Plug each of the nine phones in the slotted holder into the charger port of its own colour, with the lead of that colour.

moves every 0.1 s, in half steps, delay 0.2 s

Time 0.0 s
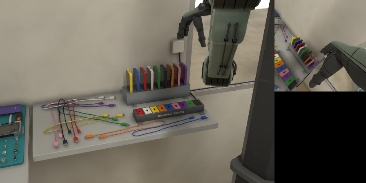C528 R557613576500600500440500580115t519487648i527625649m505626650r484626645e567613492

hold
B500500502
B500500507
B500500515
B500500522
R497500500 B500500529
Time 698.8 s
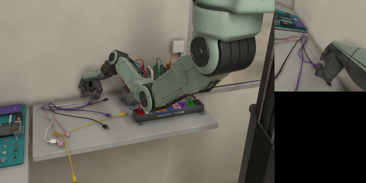C528 R442683572484599495418489556006t522538628i524575630m508552589r487548580e515632484

R494520486490492505500
R494522486489494503500
R497520489492496503500
R498516496
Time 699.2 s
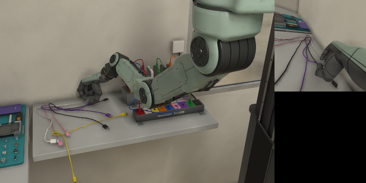C528 R440687569482597487415491552006t522538628i524575630m508552589r487548580e515630486

R501512499499500501500
R501506499
R500504500
hold
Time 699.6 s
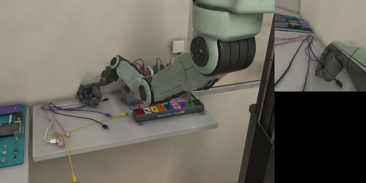C528 R440690567480597484415491552006t522538628i524575630m508552589r487548580e515628488

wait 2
Rt500503500i501497500
Rt500504500i501495500
hold
Rt500503500i500495500
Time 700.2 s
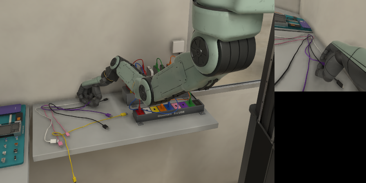C528 R440690568480597484415491552005t523539628i524574630m508552589r487548580e515628488

Rt500503500i500495500
hold
Rt500503500i501495500
Rt500503500
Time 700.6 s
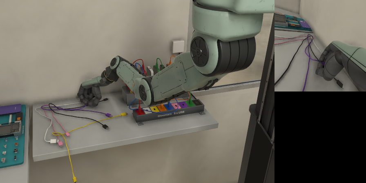C528 R440690568480597484415491552000t523543629i525568631m508552589r487548580e515628488

Rt500504500i501495500
Rt499504500i500495499
Rt499505500
Rt500501499i500499499
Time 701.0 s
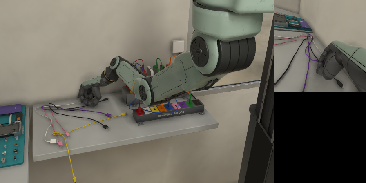C528 R440690568480597484415491552000t523546629i525564631m508552589r487548580e515628488

Rt502512493i503488492m500500498r500500498
Rt504523484i505478483m500500496r500500496
Rt505530478i507472476
Rm500500496r500500496
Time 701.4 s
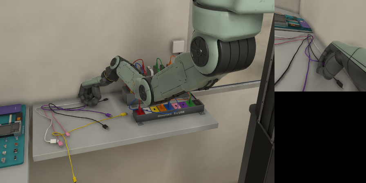C528 R440690567480597484415491552000t522547629i525563631m508552589r487548579e515628488

Ri507473478m500500496r500500497
Rm500500496r500500497
Rm500500496r500501497
Rm500500496r500501497
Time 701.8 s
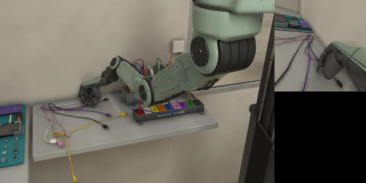C528 R440690568480597484415491552000t523548628i525562630m508552584r487548574e515628488

Rt505529479i507473477r500501497
Rm500500497r500501497
Rm500501497
Rr500501498
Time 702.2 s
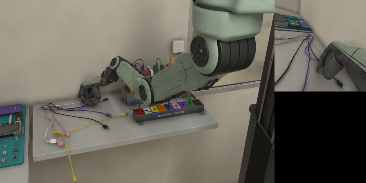C528 R440690568480597484415491552000t523548629i525562631m508553579r487549571e515628488

R501498499r500502499
R501496499m500501499
R501492499501502499500
R501488499503504497500
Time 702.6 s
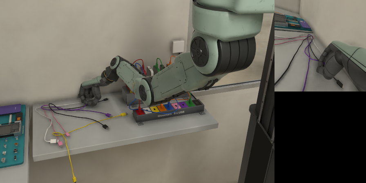C528 R440690567480597484415491552000t523548629i525562631m508554576r486551568e515628488

R500488497500504497500
R500488497500504497500
R500488500503502497500
R501492499
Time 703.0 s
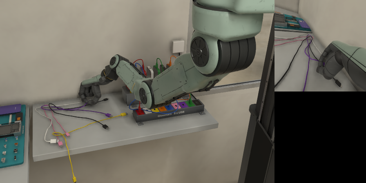C528 R440688567481597485416492554000t523548629i525562631m508554575r486552568e515630486

R501494499
hold
R500500500500502500500
hold
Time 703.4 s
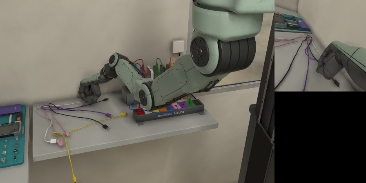C528 R440686567483598486416493554000t523548629i525562631m508554575r486552568e515631485

hold
hold
R503498500501506499500
R508498500501516499500
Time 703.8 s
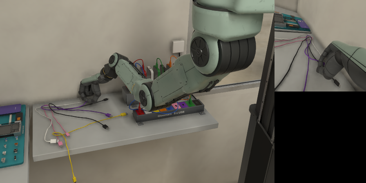C528 R440686567483598487417493555000t523548629i525562631m508554575r486552568e515631485

R515498495500530497500
R521498492500542497500
R525502490500550494500
R528506490498556493500
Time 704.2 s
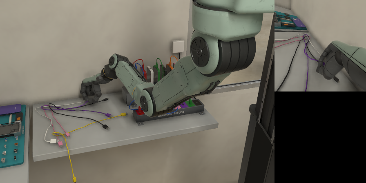C528 R442686567482598489424494565000t523548629i525562631m508554575r486552568e516636480

R525510490496554496500
R521516492494548498500
R517518493496536499500
R511516497497524500500
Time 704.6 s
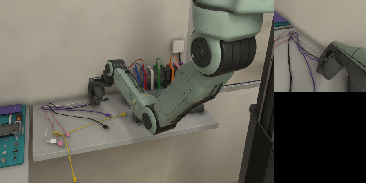C528 R448687565482598494456497590000t523548629i525562631m508554575r486552568e518645469

R505512497497514500500
R501506499499506501500
R500504500
hold
